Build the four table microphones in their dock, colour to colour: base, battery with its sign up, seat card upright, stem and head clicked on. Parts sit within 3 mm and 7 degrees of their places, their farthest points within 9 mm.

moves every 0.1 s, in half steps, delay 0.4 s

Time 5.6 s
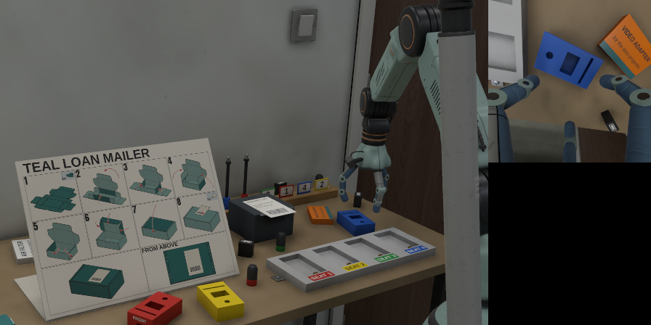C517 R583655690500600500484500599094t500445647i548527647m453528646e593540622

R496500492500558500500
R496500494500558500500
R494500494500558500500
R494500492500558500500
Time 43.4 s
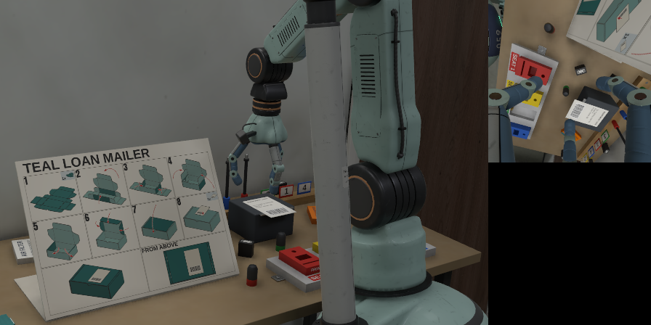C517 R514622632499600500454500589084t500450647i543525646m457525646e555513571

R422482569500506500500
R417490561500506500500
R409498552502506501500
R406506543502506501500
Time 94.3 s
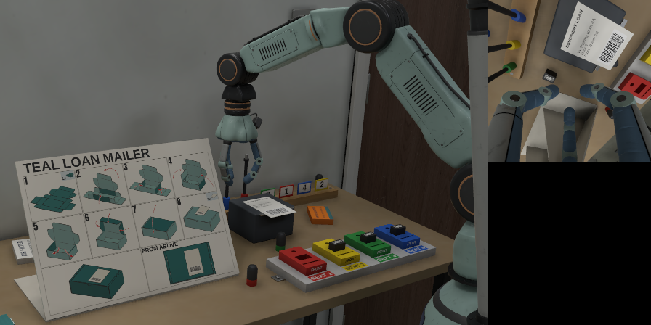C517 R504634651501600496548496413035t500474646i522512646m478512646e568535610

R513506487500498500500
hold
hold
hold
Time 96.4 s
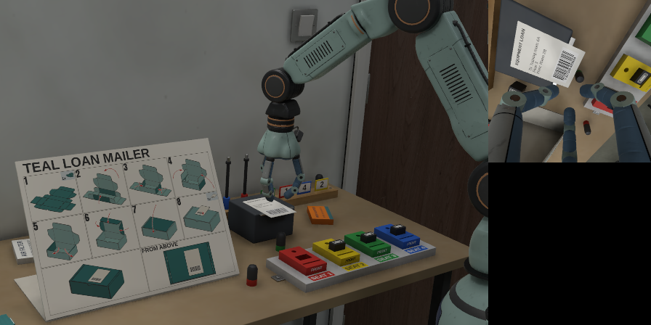C517 R524639648500600500549500413035t500474646i522512646m478512646e585527610

hold
R488500504
R474500508499500502500
R453500514499500504500
R436500521497500508500
R422502527496500511500
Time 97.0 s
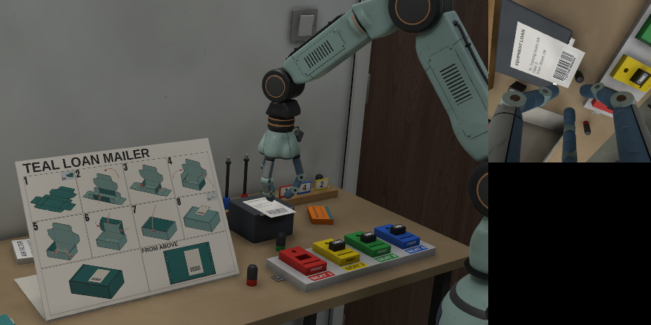C517 R523639648500600500549500413035t500474646i522512646m478512646e584528610

R415504529496500513500
R415510527498500514500
R421518522498500514500
R436530515496500511500
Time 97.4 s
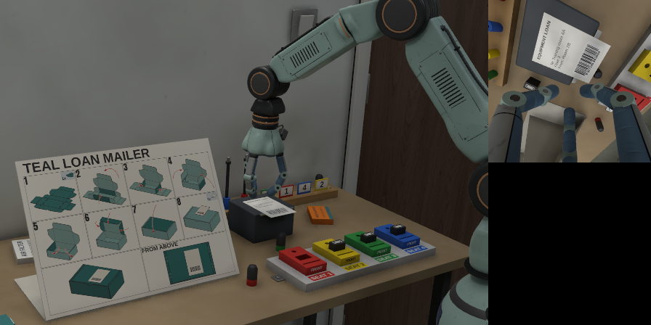C517 R510639652495600498549501413035t500474646i522512646m478512646e577534614

R449540508496500511500
R463550503499500510500
R475556500499500508500
R485548499500500506500
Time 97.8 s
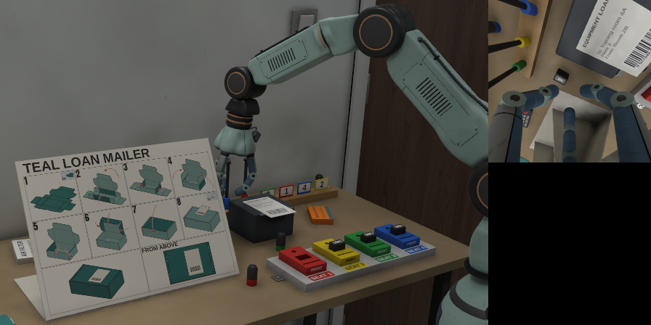C517 R493642657486599495549502413035t500474646i522512646m478512646e568544620

R494534498
R500516500
hold
hold
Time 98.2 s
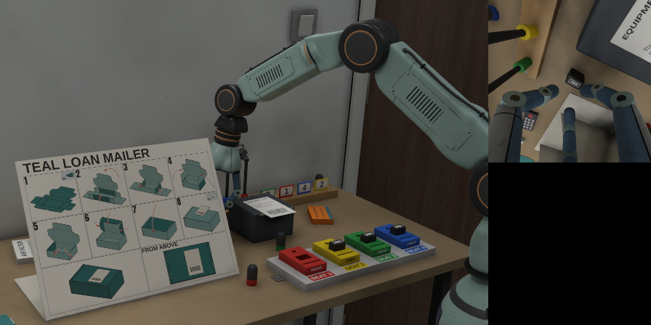C517 R486653657481598494549504413035t500474646i522512646m478512646e564551622

hold
R501486503498500499500
R503468505497500497500
R505446510494500494500
R508432513492500491500
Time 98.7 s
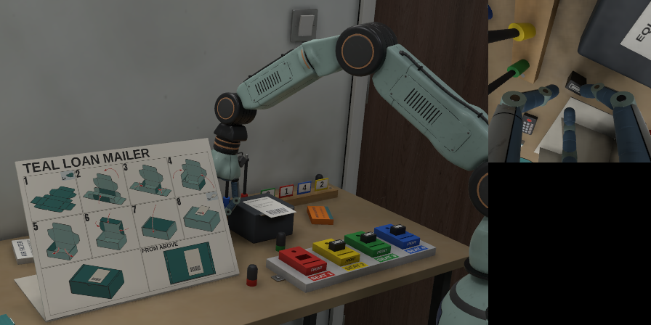C517 R486655657480598494549505413035t500474646i522512646m478512646e563551622

R513438513492500491500
R515458507492500491500
R505496497492500491500
R494528492492498491500
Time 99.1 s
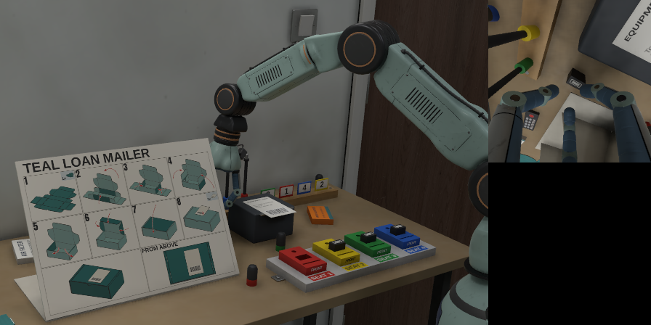C517 R487647659483598491549500413035t500474646i522512646m478512646e565550623

R488556492492498491500
R485570493490500491500
R489560494492500493500
R493542496
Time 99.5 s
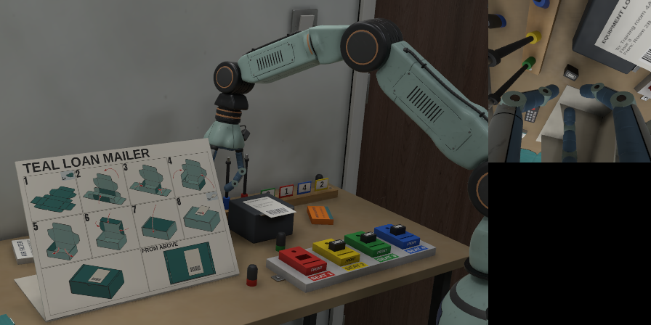C517 R489641659490598485549492413035t500474646i522512646m478512646e564552625

R497520497
hold
hold
hold
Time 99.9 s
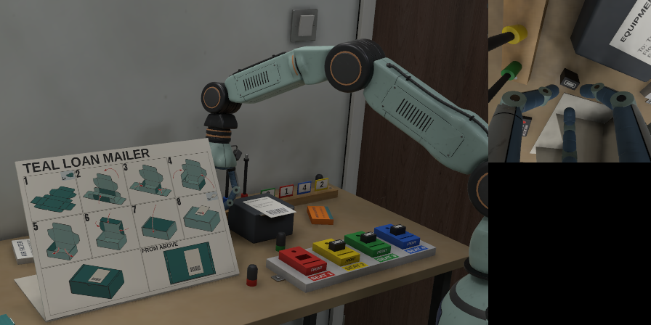C517 R487654658496598479549484414035t500474646i522512646m478512646e558563627

R499508502
R497516501
R498522499
R500526500
R500526500
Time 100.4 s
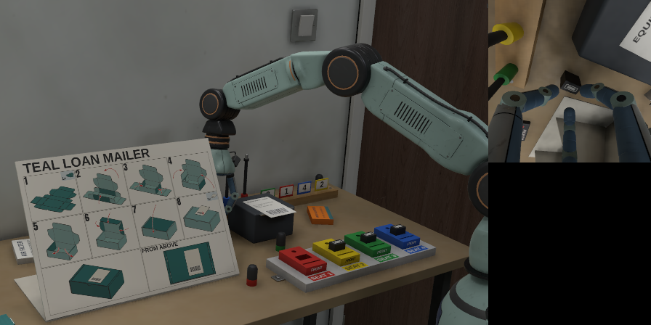C517 R486656657495598480549484414035t500474646i522512646m478512646e558563627

R500524500
R500516500t500504499i495498498m505497498
R500510500t500499500i500501500m500501500
Rt500504499i495497498m506497498
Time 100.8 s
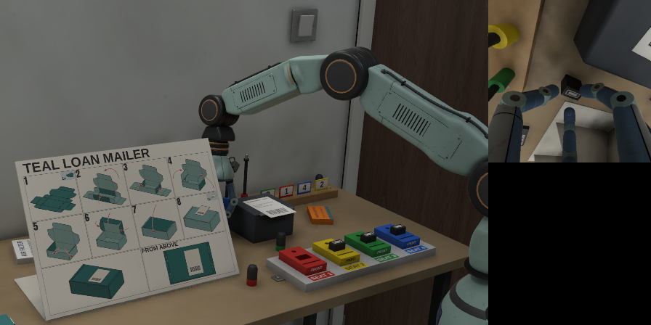C517 R486661658495598479549484414035t500474646i522512646m478512646e557566628

Rt500499501i502501501m498501501
Rt500503499i497498499m504498499
Rt500503501i499500502m501499502
Ri493496501m502499501
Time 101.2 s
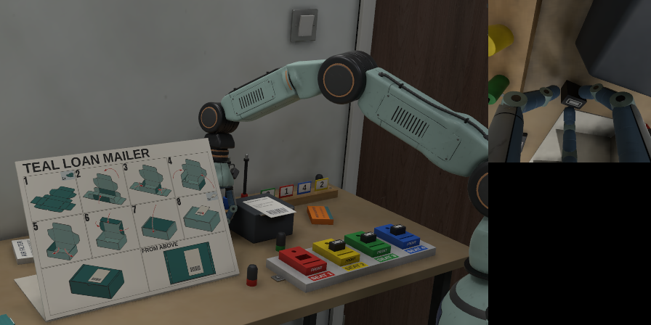C517 R486664658495598480549484414031t500475646i520512645m480512646e556567629

Rt500503501i498499501m502499501
Rt500505500i496498500m504498500
Rt500503500i499499500m501500500
Rt500504498i493496497m507496497
Rt500508496i486492493m513493493
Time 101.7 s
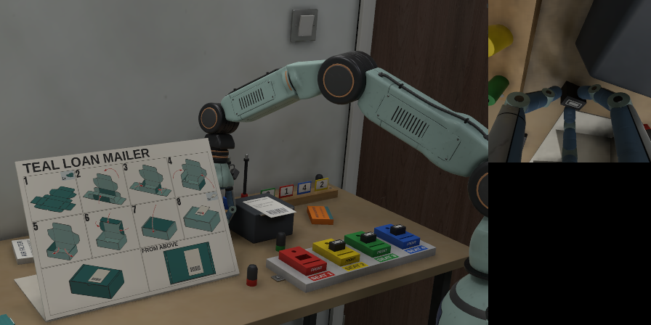C517 R486664658495598480549484414024t500479647i517510647m482510647e556567628

Rt500511494i483490490m517490490
Rm516492491
Ri484492491
hold
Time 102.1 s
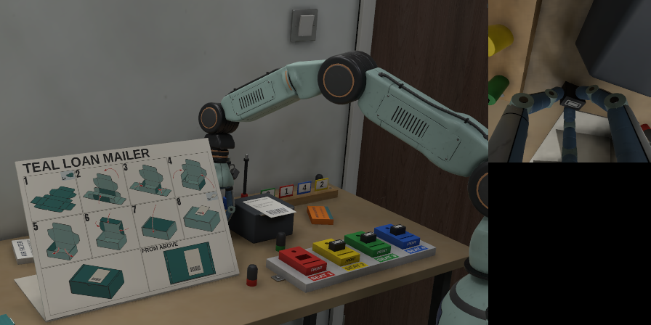C517 R486664658495598480549484414021t500482646i516509647m483509647e556567628

Ri484493491
R500498500m515493492
R500486500
R502470501501502498500
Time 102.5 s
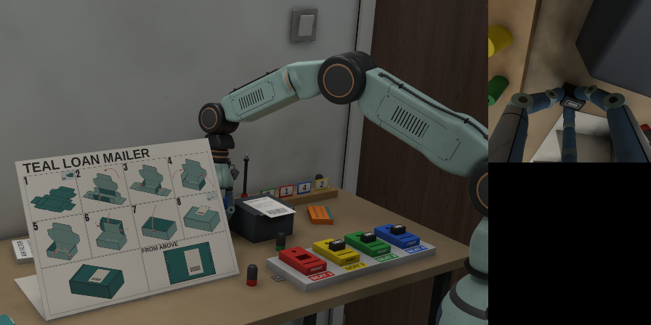C517 R486664658495598480549484414018t500483646i515508646m484508646e556567628

R509454499499516496500
R517444499501532492500
R522450497502546488500
R521460494501554485500
R520468490501558485500
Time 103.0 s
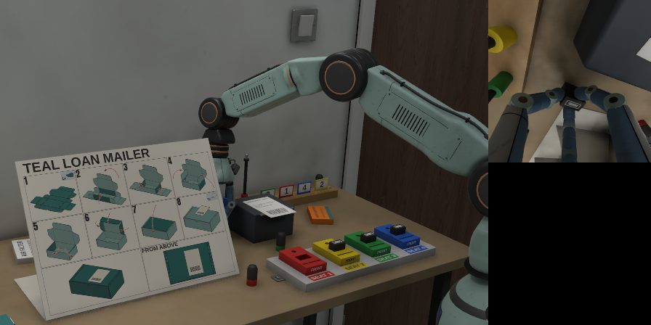C517 R487658658496598480544484412018t500483646i515508646m484508646e558564628

R519476487502558486500
R518478485502558486500
R516480482502558486500
R516482482502558486500
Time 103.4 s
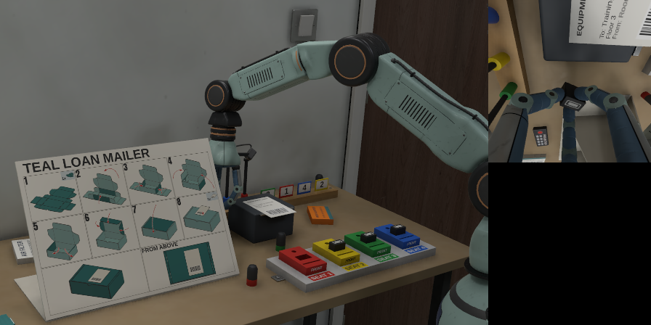C517 R492649656498598482506482402018t500484646i515508646m484508646e561555625

R517484480502560486500
R518484478504560487500
R518486478504558489500
R518488478504558489500
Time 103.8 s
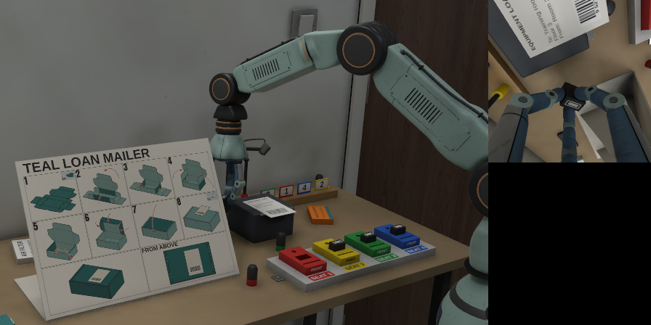C517 R496645653500599484461486409018t500484646i515508646m484508646e564550622

R520490479504558489500
R522492478506560489500
R522490478506560489500
R520492477506558489500
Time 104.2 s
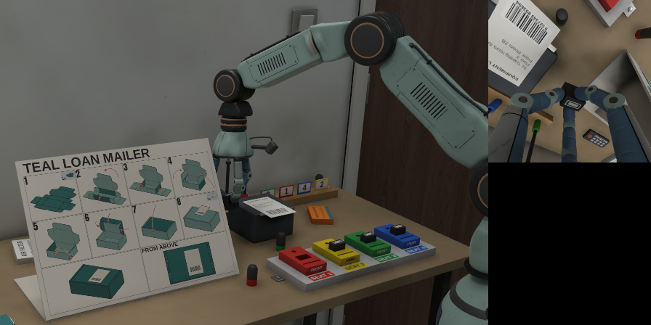C517 R500641648502599486424493435018t500484646i515508646m484508646e567544618

R522494478506558489500i483493490m515494492
R524496478506558489500
R522496478508558490500
R522496478507560492500
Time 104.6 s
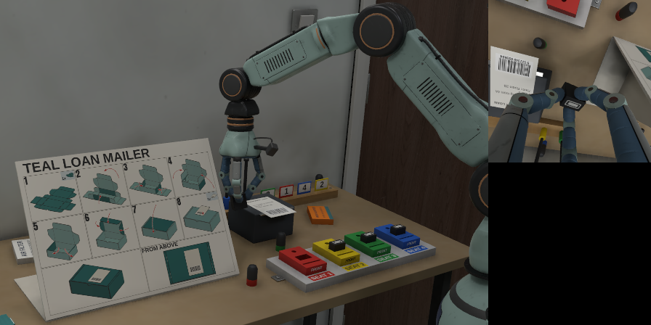C517 R504640643505599489403502475018t500484646i515508646m484508646e570539615

R521498480507560492500
R523498480507560492500
R524498478509560490500
R524500478509558492500
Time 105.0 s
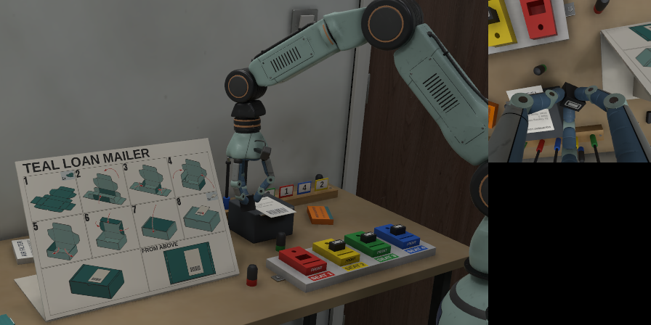C517 R509639638507599491402509519018t500484645i515508646m484508646e573535611

R522500478509558492500
R524500478509560492500
R523500480511560493500
R523500480511558493500
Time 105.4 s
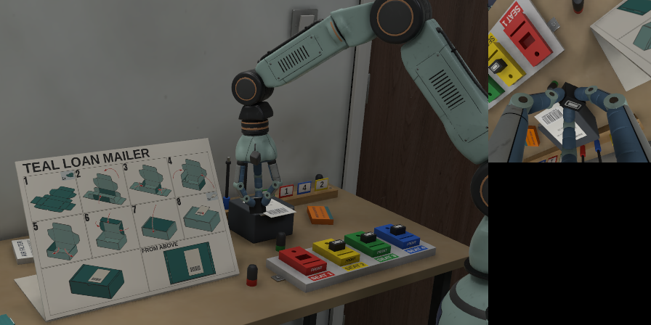C517 R515639634510599493421512560018t500484645i515508646m484508646e576532608

R522502478510558495500
R522502478512558496500
R524504478512560496500
R522504478512560496500
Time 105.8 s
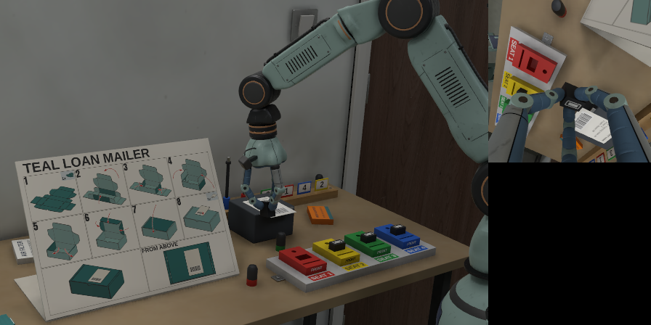C517 R520639629513599496456510589018t500484645i515508646m484508646e579529606

R521504480512558496500
R523506480512558496500
R524506478512558496500
R522506478514560496500
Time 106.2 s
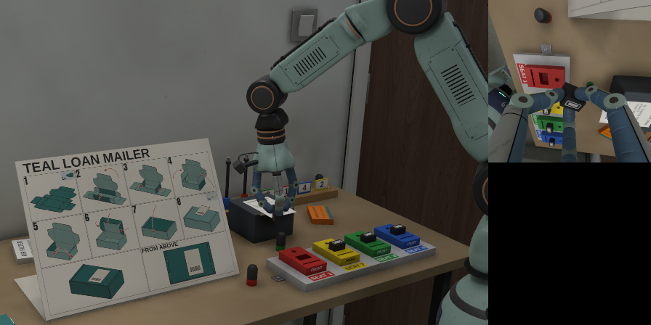C517 R525640625515599498500502600018t500484645i515508646m484508646e582527603

R522510478514560496500i483493491m516495492
R525514477513558498500
R526518477513556498500
R525528477511548497500
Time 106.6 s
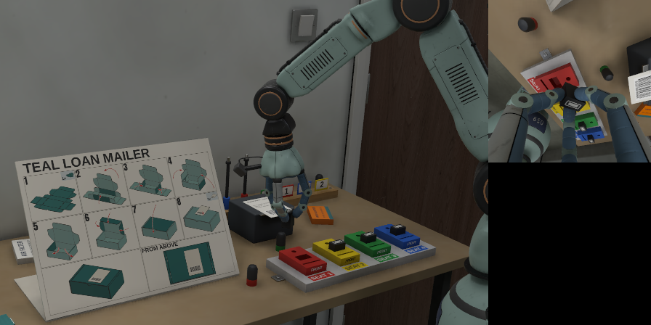C517 R530641620518598501543492590018t500484645i515508646m484508646e584525601

R520538479509536499500
R513542487506522500500
R505536497t500505498i487496494m511497496
R502520501
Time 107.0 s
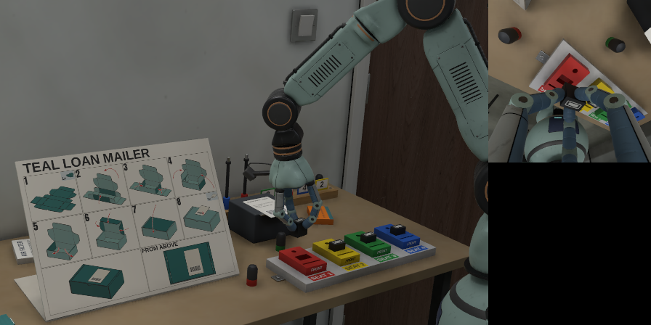C517 R536646615520598502575483565018t500484645i515508646m484509646e584525600

hold
R500500500m512496495
hold
hold
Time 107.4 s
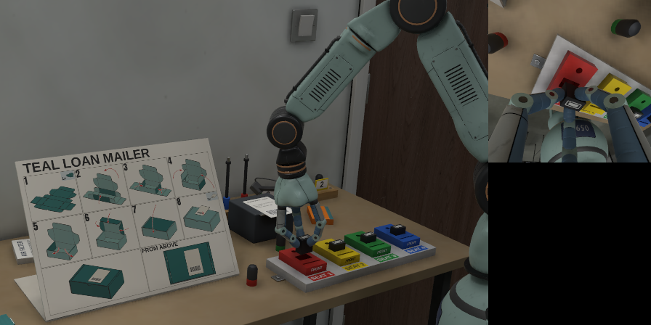C517 R537653614520598503581482556019t500484646i515509646m484509646e581527600

R500502500498500499500
R501506498497500497500
R500508500
R500508500499498497500
R500508500
R500510500
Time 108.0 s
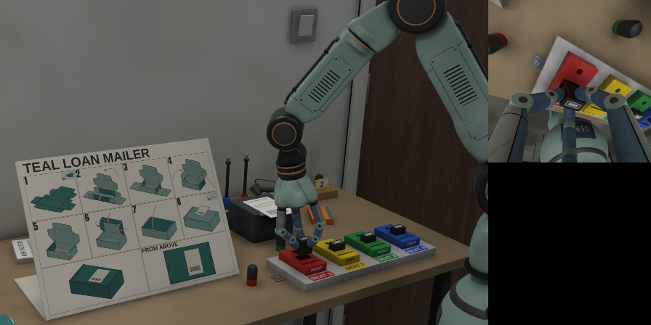C517 R537653614520598502580482557019t500484646i515509646m483509646e581527600

R500510500
R500508500
R502508501t500506497i486494493m514496494
Rt500508496i484493491m516495492
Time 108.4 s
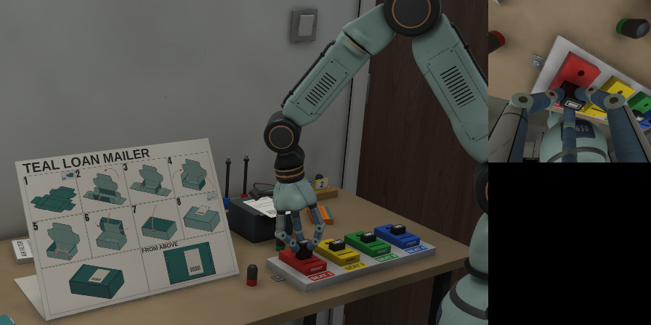C517 R537655613522598501580481558019t500484646i515509646m483509646e578529601

Rt500509496i483493491m517494492
hold
Rt500512494i478490487m521492489
R500506500t499523486i466483473m534484475
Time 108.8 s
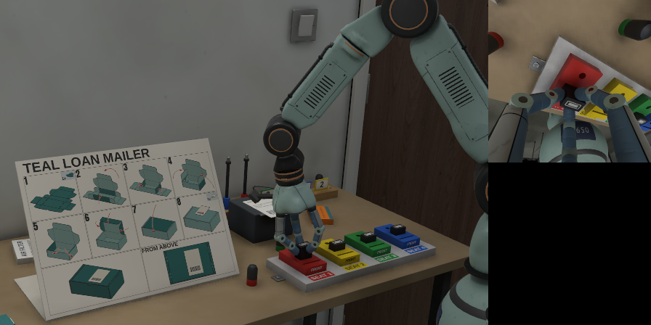C517 R537656613522598501580481558019t500484645i514509646m484509646e578529601

R500510500t499532477i459478459m542479461
R502512501i459478458
R502514501t500524485i466482471m534483474
Rt500508496i486493493m513494494
Rt500498501i501500501m499500501
Rt500496500i503501500m497501500
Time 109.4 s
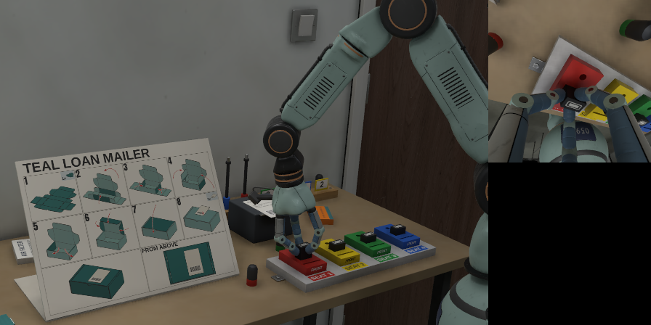C517 R537657613522598501580481558016t500486644i514508645m485508645e577530601

Rt500495500i504502500m496503500
Rt500492501i506504500m496504500
Rt500493502i506504501m496504501
Rt500492503i504502501m498502501
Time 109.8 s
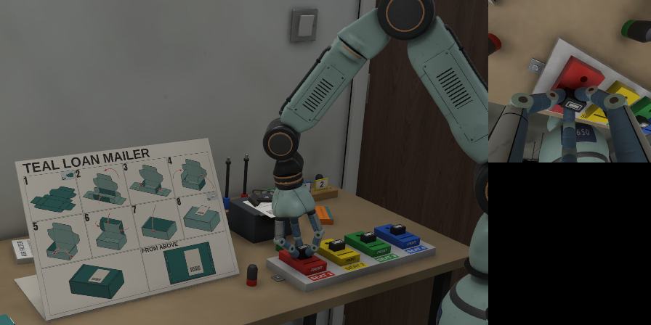C517 R537658613522598502580481558019t500484645i515509646m483509646e576530601

R501500498t500491503i501501500
R501490498499500502500t500490503
R501482498500500506500t500491503
R504480501500500513500t500497501
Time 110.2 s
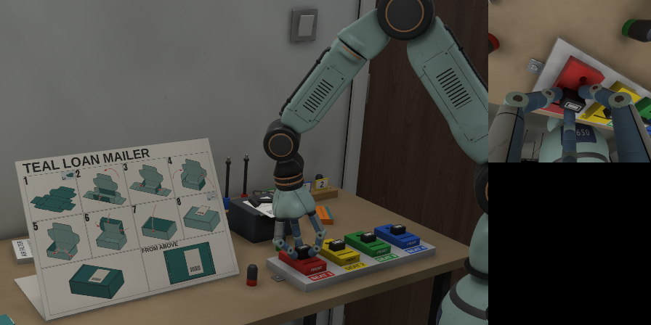C517 R537659614522598501580481558031t500480644i521512646m478512646e576530601

R506482502498500518500t500503500
R508488501496500524500t500504499
R508494501497500528500
R506496500498500518500
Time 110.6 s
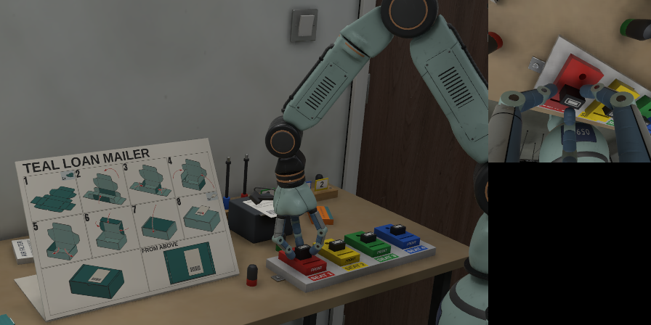C517 R538656613519598501580484558038t500470647i522513646m478513647e581527601

R503498499500500506500
hold
Rt500505500i497498500m504497500
hold
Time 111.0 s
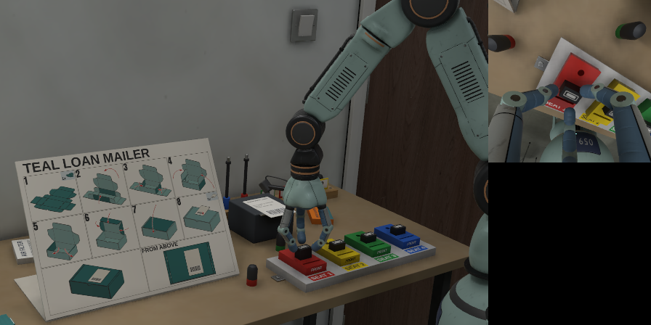C517 R539654614501600500582500558035t500474647i522513646m478513647e589522600

Rt500505500i497498500m504497500
Rt500505500i496498500m505498500
Rt500505500m505498500
Rt500505500i496498500m505498500
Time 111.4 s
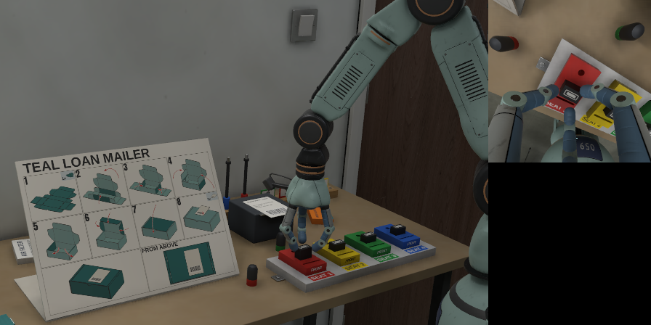C517 R539654614500600500582500558031t500477647i520512646m480512647e589522600

Rt500505500i496498500m505497500
Rt500505500i501500500m505497500
Rt500505500i501500500m505497500
Rt500500499m505497500
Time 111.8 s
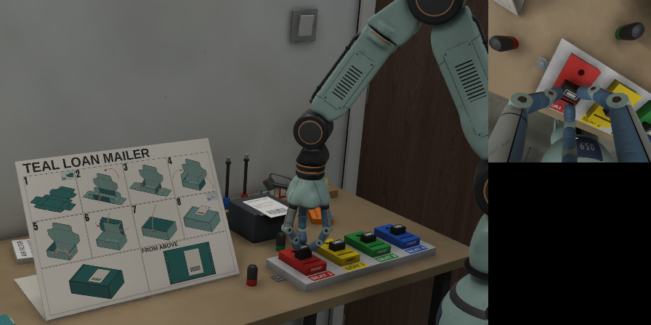C517 R539654614500600500582500558020t500483647i517510646m485509647e589522600

Rt500507496i490495495m510494494
Rt500521487i473485482m526485479
Rt500533476i460477464m538478460
Rt500533476i459478463m539480460
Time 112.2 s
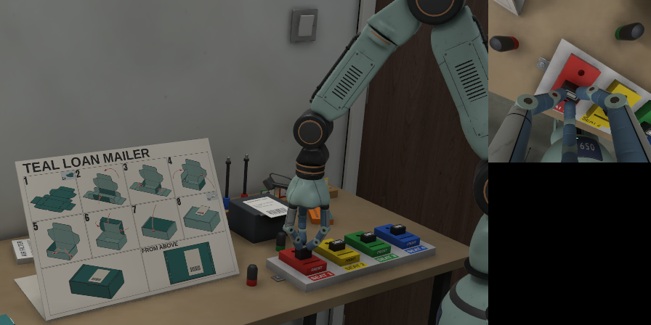C517 R539654613500600500582500558014t500487647i517509647m489506648e589522600

R503502503t500531475i457480458m541481455
R503508503
R503512503t500527478i457485460m541482456
R503518503
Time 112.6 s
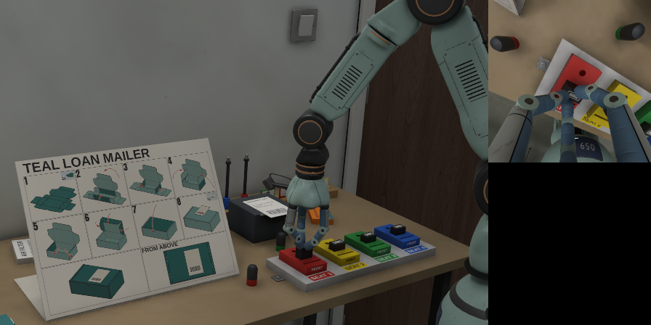C517 R538654613500600500582501558007t500493643i517503646m490501646e589522600

R505522504
R507526504
R507526504
R509522505
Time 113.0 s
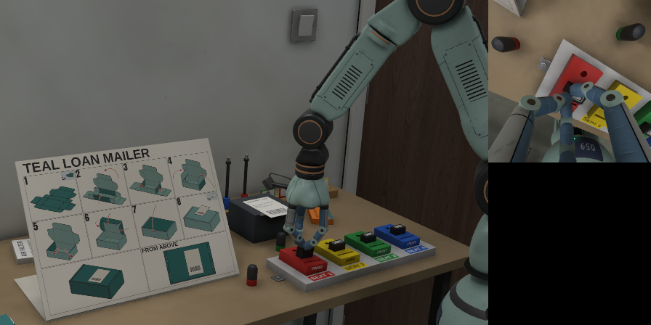C517 R538654613499600500582501558006t500495643i517499645m490500645e589522600

R510520508
R510520508
hold
hold
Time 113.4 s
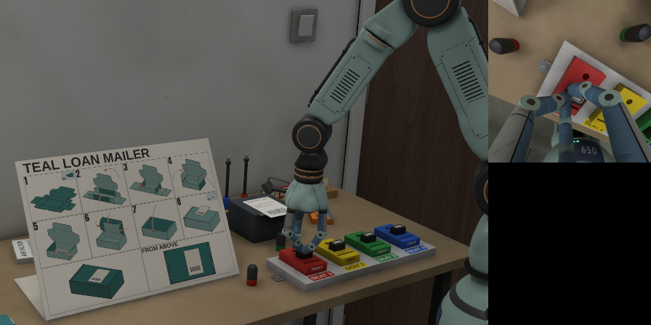C517 R537656613499600500582501558007t500494643i516496644m489498645e587523600

R510512508
R510502508i459488463m541484458
R510490508t500519486i466491474m533488472
R508476507t500502497i482500491m514499491
R504466512t500486504i500511502m495510501
R500458519500496500500t500478508i505515503m493514501
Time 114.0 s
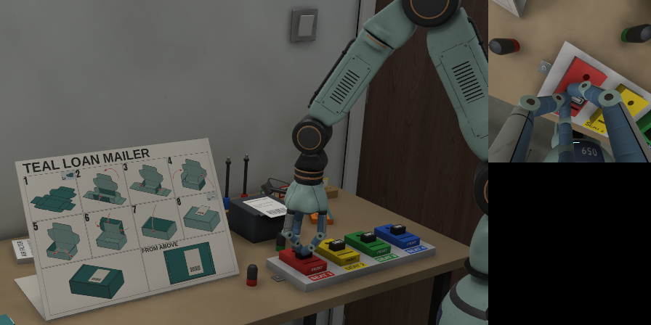C517 R538656613499600499582502558007t500494643i516496644m489498645e587523600

R500460538500490500500i508513505m493512503
R499468561501482498500i504508502m496506501
R498476583501470498500
R498482596500458500500
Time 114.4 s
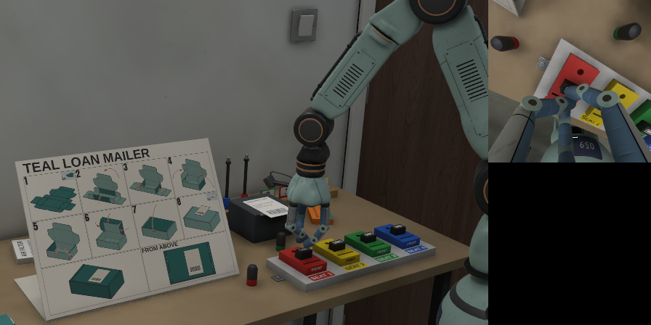C517 R539650615499600499582501558005t500495641i513499643m487501645e593521599

R499486605500452500500
R499488605502450501500
R497492604502450501500
R498494602500450500500
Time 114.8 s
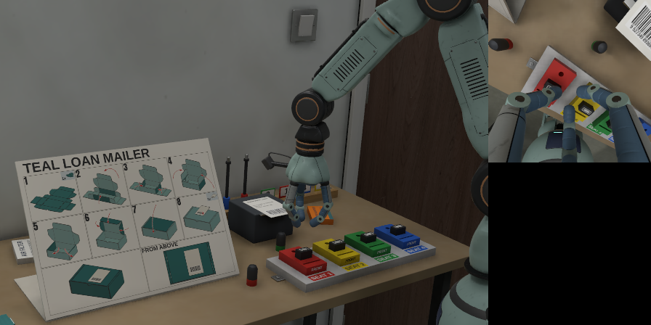C517 R539644629500600499570501572026t500479647i518510646m482510646e594521603

R497496604502450501500
R497498606502448501500
R497498606502448501500
R495498604502450501500
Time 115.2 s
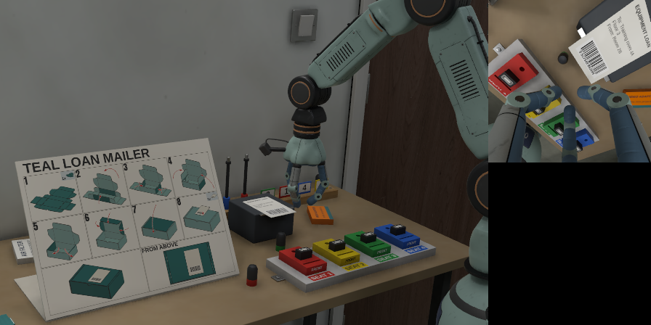C517 R538641652500600499539501592026t500479647i518511646m482510646e590525612

R495500604503450499500
R497504606503448499500
R497508606500448500500
R493510603500452500500
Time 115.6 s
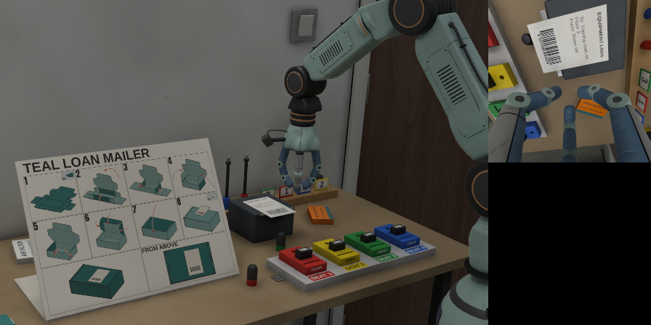C517 R537641676499600499501501600026t500479647i518511646m482510646e586532624

R491514598502458501500
R489518591502466501500
R489524570502478501500
R493530548502488501500
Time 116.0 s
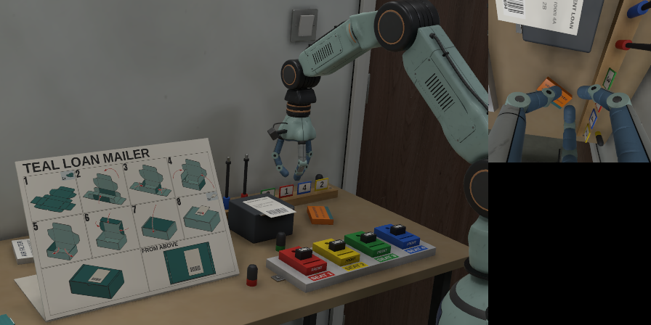C517 R536641699500600499463501593026t500479647i518511646m482510646e582545638

R494530523
R497526508
R499516502
hold
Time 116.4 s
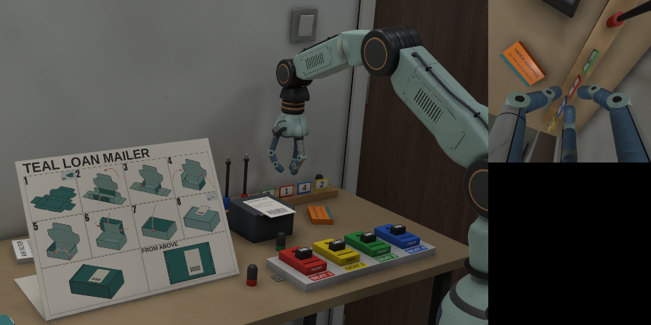C517 R534645715500600499445501583026t500479647i518511646m482510646e580557647

hold
hold
R500508500
R502516501500498500500
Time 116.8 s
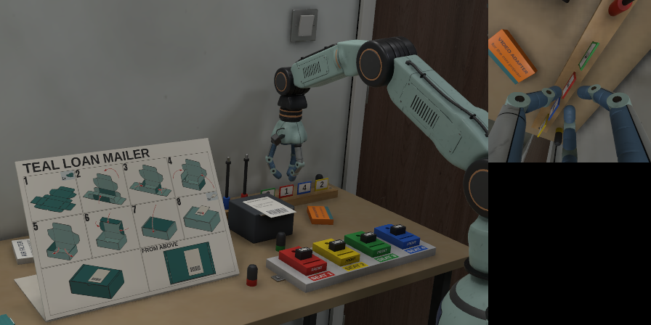C517 R534650719500600500443500582026t500479647i518511646m482510646e579562650

R502524501
R502528501
R500530500
R500526500t500501500
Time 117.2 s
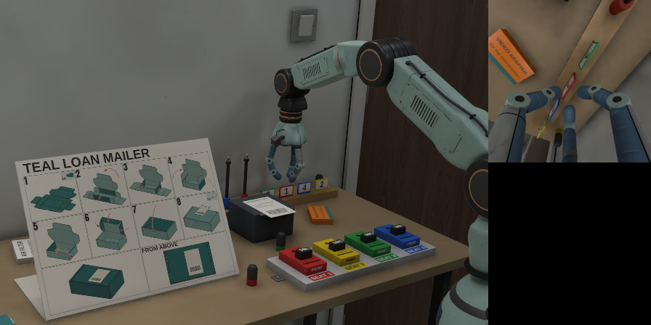C517 R534652719500600500442500582026t500479647i518511646m482510646e579562650

R500516500t500505498i494497498m505497498
R500510500t500503500i497498500m502499500
Rt500505498i493496497m506496497
Rt500500501i501500501m500500501
